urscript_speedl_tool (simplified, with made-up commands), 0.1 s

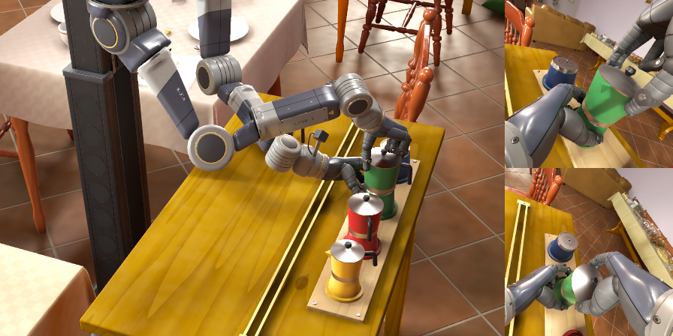R 288 1013 1434, 0 100 -1, 84 0 54, 73, tips 15 6 124, 24 93 126, 6 93 125, -10 43 56, -22 42 51. L 288 1112 1440, 66 48 -58, -66 0 -75, 65, tips 15 -4 125, 24 -83 126, 6 -85 125, -10 -40 64, -21 -39 57. Base. Camera 1159, 0 59 81, 100 0 0

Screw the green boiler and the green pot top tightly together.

right: speedl(in_tool([0.001, 0.006, 0.007, 0.02, 0.01, 1.86]), a=5)
right: rq_move(101)
right: set_thumb([0.000, 0.000, 0.000])
right: set_index([0.000, 0.000, 0.000])
right: set_middle([0.000, 0.000, 0.000])
right: set_ring([0.000, 0.000, 0.000])
right: set_little([0.000, 0.000, 0.000])
left: speedl(in_tool([0.000, 0.000, 0.000, 0.00, 0.00, 0.00]), a=5)
left: rq_move(122)
left: set_thumb([0.000, 0.000, 0.000])
left: set_index([-0.001, 0.018, -0.001])
left: set_middle([0.000, 0.012, -0.011])
left: set_ring([0.000, 0.000, -0.013])
left: set_little([-0.001, -0.010, -0.017])
set_base([0.000, 0.000, 0.00])
